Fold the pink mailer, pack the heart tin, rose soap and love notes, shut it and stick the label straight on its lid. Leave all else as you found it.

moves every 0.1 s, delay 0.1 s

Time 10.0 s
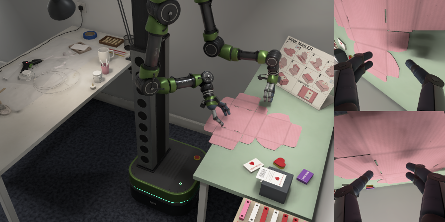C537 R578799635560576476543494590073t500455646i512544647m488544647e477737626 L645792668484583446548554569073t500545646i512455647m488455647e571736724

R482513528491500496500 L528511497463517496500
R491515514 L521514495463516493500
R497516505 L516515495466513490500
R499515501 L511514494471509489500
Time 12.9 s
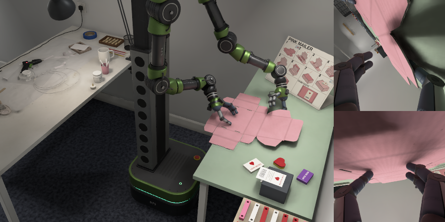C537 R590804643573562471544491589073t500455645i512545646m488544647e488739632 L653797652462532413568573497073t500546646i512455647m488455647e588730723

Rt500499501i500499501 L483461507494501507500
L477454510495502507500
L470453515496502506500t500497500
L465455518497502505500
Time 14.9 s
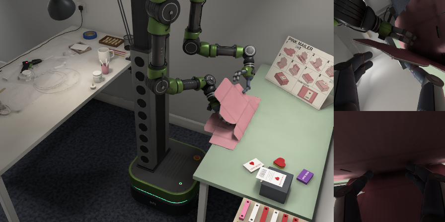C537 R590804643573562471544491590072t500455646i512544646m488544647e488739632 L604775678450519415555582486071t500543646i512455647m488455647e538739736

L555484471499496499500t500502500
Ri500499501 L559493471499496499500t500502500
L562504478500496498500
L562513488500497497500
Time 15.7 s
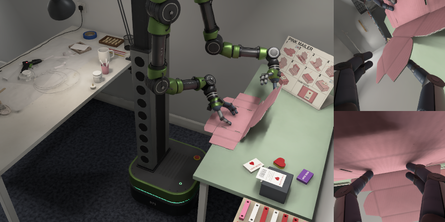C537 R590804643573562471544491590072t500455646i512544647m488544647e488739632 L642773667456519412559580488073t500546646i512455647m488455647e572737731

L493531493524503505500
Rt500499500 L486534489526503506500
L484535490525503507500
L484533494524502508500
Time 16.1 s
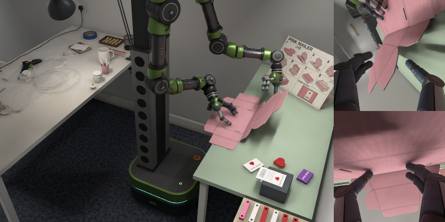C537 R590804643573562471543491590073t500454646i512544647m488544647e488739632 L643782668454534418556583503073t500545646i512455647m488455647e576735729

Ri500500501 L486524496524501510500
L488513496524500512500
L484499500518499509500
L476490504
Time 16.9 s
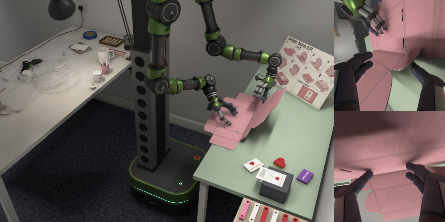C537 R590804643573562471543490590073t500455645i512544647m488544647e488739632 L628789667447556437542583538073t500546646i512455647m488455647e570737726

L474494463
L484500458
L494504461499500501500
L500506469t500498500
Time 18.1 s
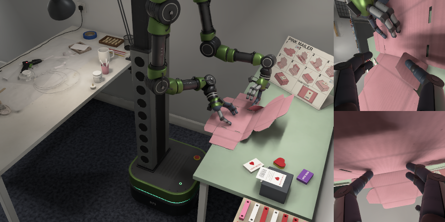C537 R590804643573562471544490590073t500455645i512544647m488544647e488739632 L619786659447556436541583538072t500544646i512455647m488455647e564738727

L524510523503491510500
L516511513505481520500
L508510507507473527500
Ri500501500 L506510505508470530500
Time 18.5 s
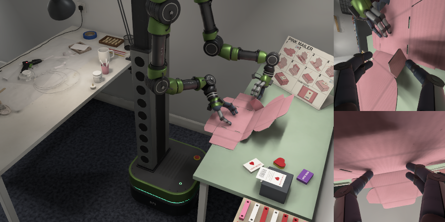C537 R590804643573562471544491589073t500455646i512544647m488544647e488739632 L626789669447552433530586542073t500545646i512455647m488455647e569737727

L505509504509469531500
L504510504509469532500
Ri500500499 L504510503508469531500
L503511503508468531500
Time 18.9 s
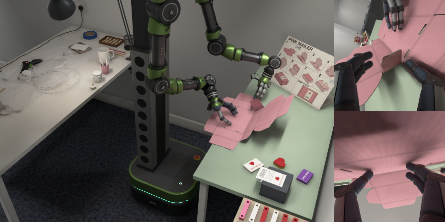C537 R590804643573562471544491589073t500455646i512544647m488544647e488739632 L628792670457542420481583553073t500545646i512455647m488455647e574736728

L504510503508468531500
L504511503508468531500
L505511502507469531500
Ri500500501 L505512500508469531500
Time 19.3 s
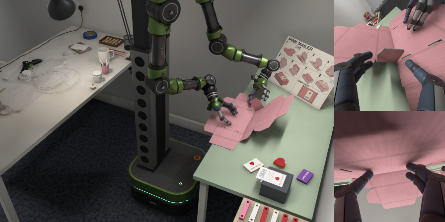C537 R590804643573562470544491589073t500455646i512545646m488544647e488739632 L630795671475537410435562544073t500545646i512455647m488455647e575736729

L506513499509470532500
L506515499510471532500
L506515500511475532500
L504514500510480529500
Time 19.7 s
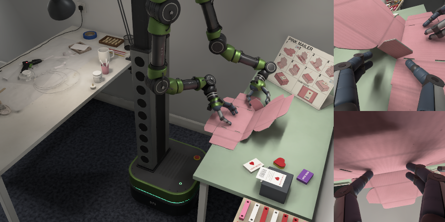C537 R590804643573562471544491590073t500455646i512544646m488544647e488739632 L633800671494541409406529519073t500545646i512455647m488455647e575736731

Rt500498500 L502509500507487520500
L501505500
hold
hold
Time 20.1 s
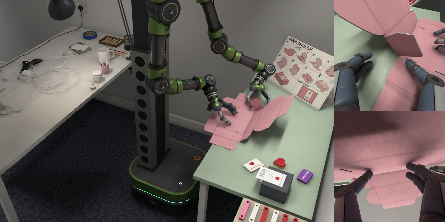C537 R590804643573562471543491590073t500454645i512544646m488544647e488739632 L634804671499548412400502502073t500545646i512455647m488455647e577735731

hold
hold
Ri500501501 L500500499
L500501498
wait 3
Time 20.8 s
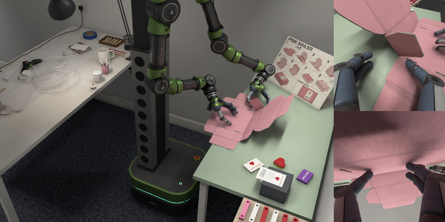C537 R590804643573562471543491590073t500454645i512544647m488544647e488739632 L634804671499548412400501502073t500545646i512455647m488455647e578735731

L494501491497499500500
L488501483494499499500
L483502475491499499500
Rt500499501 L483502472490500498500
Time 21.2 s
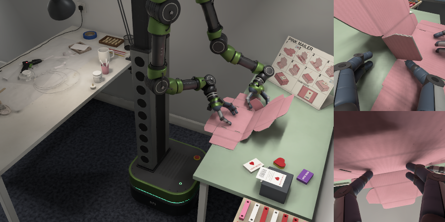C537 R590804643573562471543490590073t500454645i512544647m488544647e488739632 L632804668500545411400502501073t500545646i512455647m488455647e577735730

L487501471489502497500
Ri500501500 L491501473489504496500
L491499486492507495500
L487499500495508495500
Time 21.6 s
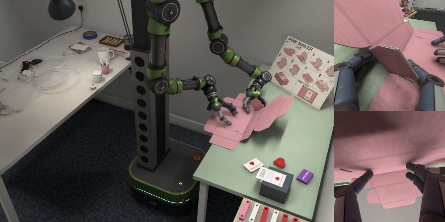C537 R590804643573562471543491590073t500455646i512544647m488544647e488739632 L627804659499535406400505503073t500545646i512455647m488455647e577735728

L483498511496510493500
L481499513496512493500
L481500509494515492500
L483502504494517493500i500502500
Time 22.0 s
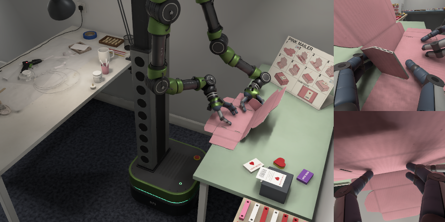C537 R590804643573562471544491590073t500455646i512545647m488544647e488739632 L622804660491529405402513513073t500545646i512454647m488455647e577735728

L488504501495513495500
Rt500498500 L494506500i500504500
L497508500
L498510500i500505500
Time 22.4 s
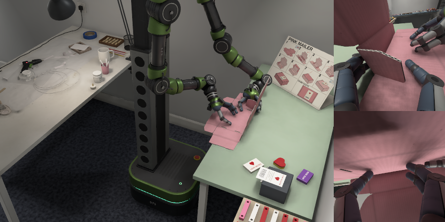C537 R590804643573562471544491590073t500455646i512544647m488544647e488739632 L618804662478524405406520527073t500544646i512453647m488455647e582733726

Lt500502500i500506499
Lt500503500
Lt500504500i500507499
Lt500505500
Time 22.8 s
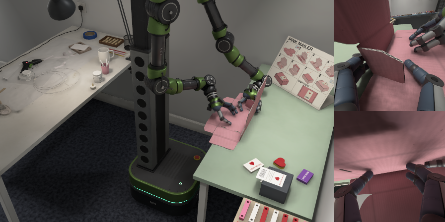C537 R590804643573562471543491590073t500455645i512544647m488544647e488739632 L617805662477522405406518527071t500542645i512454646m488455647e585731726

Li500506500
L499509500501500497500t500506500
Li500506500
Lt500507500
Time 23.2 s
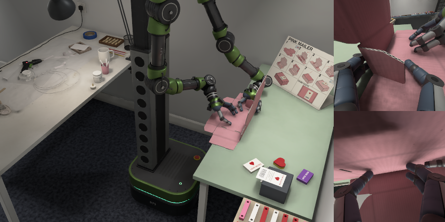C537 R590804643573562471543491590073t500455645i512544647m488544647e488739632 L618805662477522405405518527070t500543645i512455646m488455647e586731725

Rt500498501
L499508500t500508501
Li500506501
Lt500509501
R500503499 Lt500509500
R500497499 Li500505500
R495490504505502496500 Lt500509499i500504500
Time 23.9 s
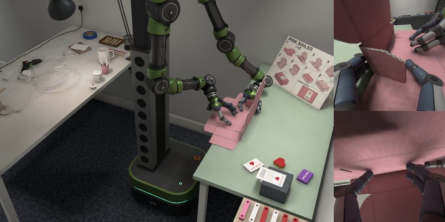C537 R590804643573562471544491590073t500455646i512544647m488544647e488739632 L618805662477522405405518527071t500544646i512457647m488455647e587731725

R487483513510506488500t500498500i500499500 Lt500509499
R476479525516511480500t500500499 Lt500509499
R468480534521515474500t500501499
R464484538524517471500 Li500503499
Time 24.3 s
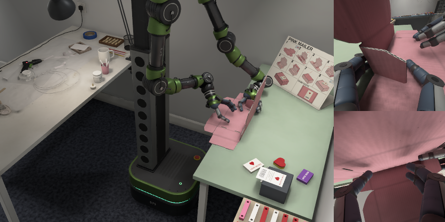C537 R587800647578557472547478585074t500453646i512544647m488544647e485739629 L618805662476522405405517527071t500545645i512457647m488455647e587731725

R463489540526517471500t500501500 Lt500509499i500502499
R464494539527516473500 Lt500510500
R466497538528515475500
R472504535529515476500 Lt500510500i500502500
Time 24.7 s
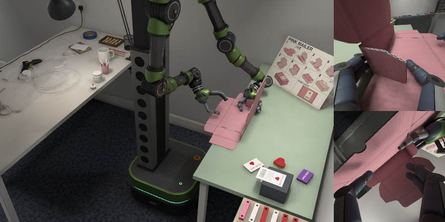C537 R575795660588537469548440564073t500454645i512544647m488544647e485738622 L618805662477522405405517527071t500545645i512457646m488455647e587731725

R480512533531515476500
R492521527532514476500
R505526518533512477500 Li500501500
R519523509534510479500
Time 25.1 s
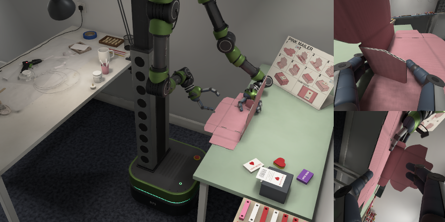C537 R568797671590522463534411530073t500454645i512544647m488544647e490739623 L618805662477522405405517527072t500545645i512457646m488455647e587731725

R529514500534507481500 Lt500511500
R528498496530504489500
R520479495521501500500 Li500501500
R513465494514500509500
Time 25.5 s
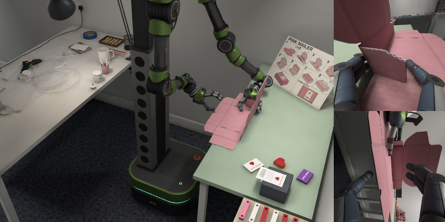C537 R575803673591516461513401491073t500454645i512544647m488544647e490739625 L618805662477522405405517527072t500545646i512456646m488455647e587731725

R513459493508499512500
R520460490506499511500
R528465486504498509500t500506500
R535474482504499507500t500509500
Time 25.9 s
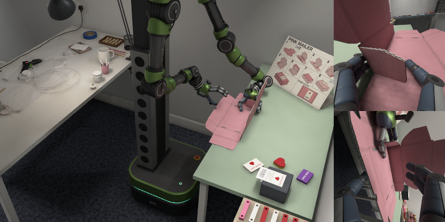C537 R580791670588531464524406478080t500448645i512544647m488544647e483737621 L618805662476522405405517528072t500545646i512456647m488455647e587731725

R540484479503499506500t500511500 Lt500511499i500501500
R539494480503499505500t500512500
R535503482t500513500 Lt500512499
R526507486501500502500
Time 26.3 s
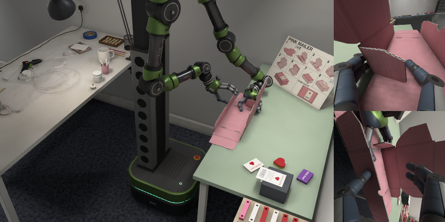C537 R590785665586540467532409474078t500449645i512544647m488544647e482738626 L618805662477522405405517527072t500545646i512456647m488455647e587731725

Rt500508501
R503502498499500500500
R492496504498500498500t500503501
R480495511498500496500t500502500
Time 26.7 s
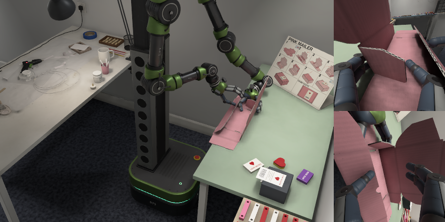C537 R598787661584543468535411472069t500458645i512544647m488544647e483739630 L618805662477522405405517527072t500545645i512456647m488455647e587731725

R467497517497501495500t500501500
R460505520497501494500t500498500
R460515520496501493500t500496500
R467514509496497497500t500495500 Lt500512500
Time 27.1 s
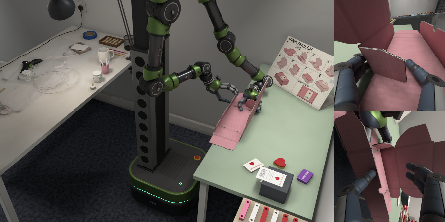C537 R589785666586538467531408475067t500461646i512544647m488544647e481738625 L618805662477522405405517527072t500545645i512456647m488455647e587731725

R475503491495490508500t500496500
R481490476496483517500t500497500
R484482471497477522500 Lt500512499
R487480474499474521500
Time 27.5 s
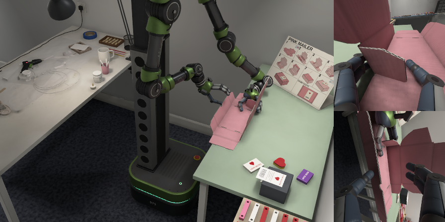C537 R580787665587541472538409483072t500456646i512544647m488544647e477736618 L618805662477522405405517527073t500545646i512456647m488455647e587731725

R491480478501473519500
R496483479502472516500
R501486478503472514500
R506491472503472512500 Li500502500
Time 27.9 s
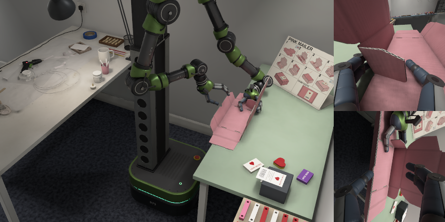C537 R576781657579561499561421498072t500455646i512544647m488544647e464733623 L618805662477522405405517527073t500545646i512455647m488455647e587731725

R511495465504473511500
R514500456504474509500
R515504448505475508500
R515509442504473505500
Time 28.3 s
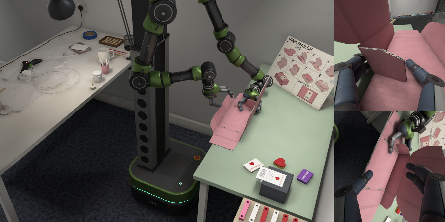C537 R578779647566570525569429515072t500455646i512544647m488544647e468735638 L618805662477522405405517527073t500545646i512455647m488455647e587731725

R515513438504470502500
R515517440501466496500
R517520447497464490500
R516520452492464483500
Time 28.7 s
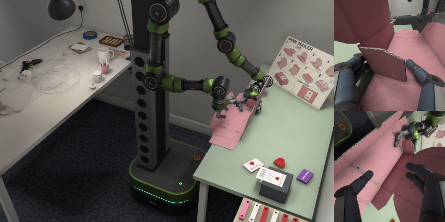C537 R583783628551570550562430534072t500455646i512544647m488544647e488739641 L618805662477522405405517527073t500545646i512455647m488455647e587731725

R513516452488465478500 Lt500512499
R508513450486467475500
R505510448486469475500
R508511457491471477500
